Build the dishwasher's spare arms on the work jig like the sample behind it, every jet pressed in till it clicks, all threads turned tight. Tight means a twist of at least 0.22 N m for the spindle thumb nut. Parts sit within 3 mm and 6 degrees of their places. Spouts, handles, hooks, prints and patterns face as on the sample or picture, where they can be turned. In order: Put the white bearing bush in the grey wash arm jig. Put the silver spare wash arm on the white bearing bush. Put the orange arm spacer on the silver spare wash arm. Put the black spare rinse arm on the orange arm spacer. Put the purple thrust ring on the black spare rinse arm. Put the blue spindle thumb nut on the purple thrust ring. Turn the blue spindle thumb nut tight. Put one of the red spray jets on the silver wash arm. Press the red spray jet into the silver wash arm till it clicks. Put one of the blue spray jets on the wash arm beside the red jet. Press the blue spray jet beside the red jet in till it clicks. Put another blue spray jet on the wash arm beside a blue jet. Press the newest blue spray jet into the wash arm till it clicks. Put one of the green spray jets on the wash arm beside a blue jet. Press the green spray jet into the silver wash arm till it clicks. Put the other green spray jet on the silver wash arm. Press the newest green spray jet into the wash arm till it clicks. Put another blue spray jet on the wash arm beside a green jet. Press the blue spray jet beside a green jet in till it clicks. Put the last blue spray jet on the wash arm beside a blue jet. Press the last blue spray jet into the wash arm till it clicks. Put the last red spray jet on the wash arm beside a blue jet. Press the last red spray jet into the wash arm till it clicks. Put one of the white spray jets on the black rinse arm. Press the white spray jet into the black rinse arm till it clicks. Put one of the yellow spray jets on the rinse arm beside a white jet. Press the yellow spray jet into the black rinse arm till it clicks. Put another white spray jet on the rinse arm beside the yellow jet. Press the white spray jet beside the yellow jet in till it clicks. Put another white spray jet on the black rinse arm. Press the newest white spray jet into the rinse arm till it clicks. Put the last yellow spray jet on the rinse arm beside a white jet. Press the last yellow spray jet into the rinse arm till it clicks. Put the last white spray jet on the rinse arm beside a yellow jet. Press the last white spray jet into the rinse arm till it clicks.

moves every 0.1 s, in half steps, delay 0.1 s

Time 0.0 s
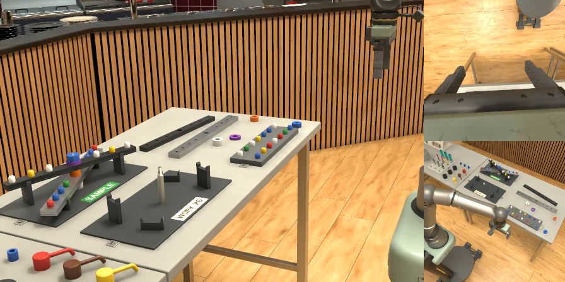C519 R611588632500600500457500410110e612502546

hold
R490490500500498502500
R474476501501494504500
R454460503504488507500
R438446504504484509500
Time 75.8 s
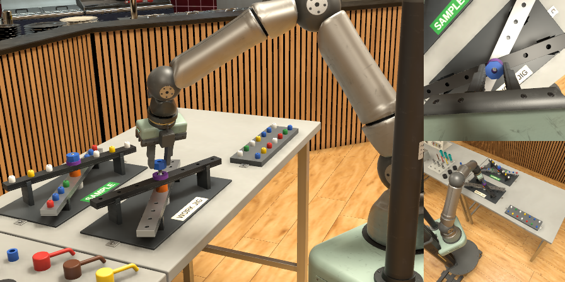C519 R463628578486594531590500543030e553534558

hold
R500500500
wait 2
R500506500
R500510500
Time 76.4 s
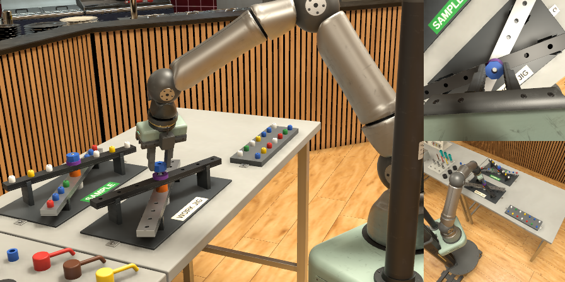C519 R463629578485594531590500543030e553534558

R500510500
R500508500
hold
R500506500500500500513
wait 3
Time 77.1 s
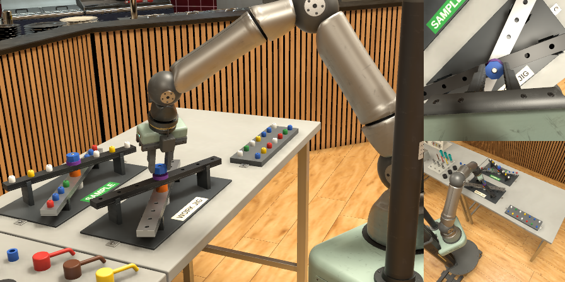C519 R463630578485594531590500543030e553535558

hold
hold
R500500500498500500500
R500500498489500494500
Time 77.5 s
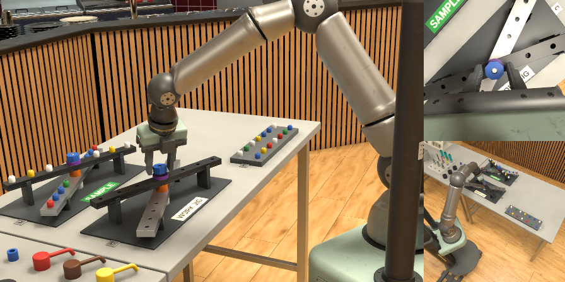C519 R463631578486595529590500543043e553535558

R500500500478500490500e493518538
R500502500473500487500
R502502498473500487500
R501504496473500487500
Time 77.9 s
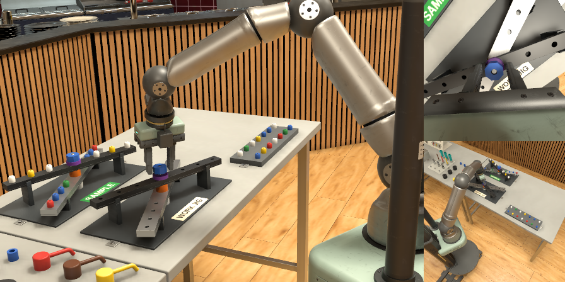C519 R463631577494599512590500543043e551539566

R502504500475492487500
R500502498486456491500
R500500498495418497500
R502500500500400500500
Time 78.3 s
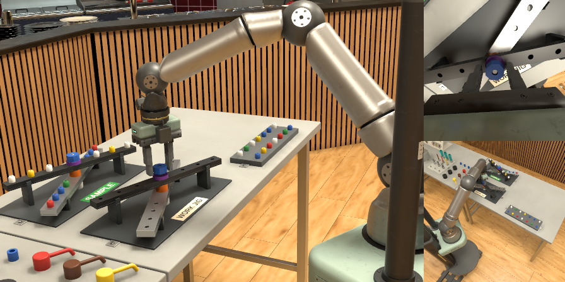C519 R463631577500600500564500577043e549545574

R500502502500404500500
R500500500500442500500
R500500500500480500500
hold
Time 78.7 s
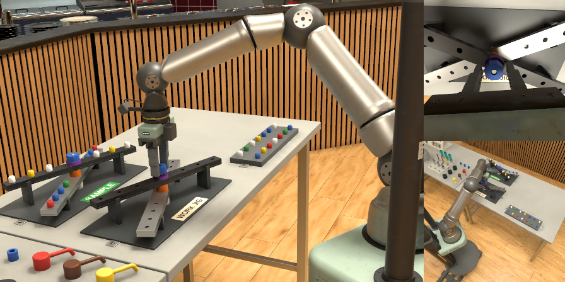C519 R463631577500600500532500595043e550546578

R500500500500500500460
R500500500500502500460
R500500500500502500462
hold
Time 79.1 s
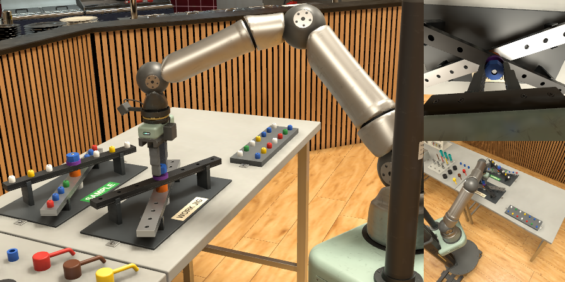C519 R463631577500600500533500595030e550546578

R500500500500506500500
R500500500500544500500
R500500500500582500500
R500500500500598500500
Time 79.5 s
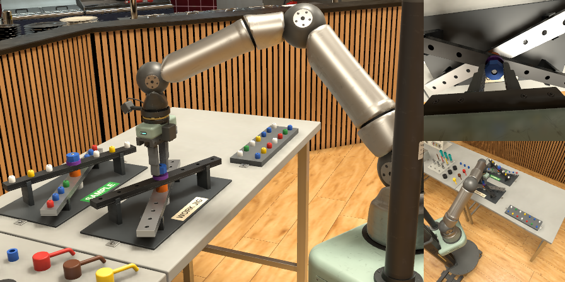C519 R463631577500600500568500573030e550545575

R500500500500602500500
R500500500500602500500
R500500500500602500500
R500500500500602500500
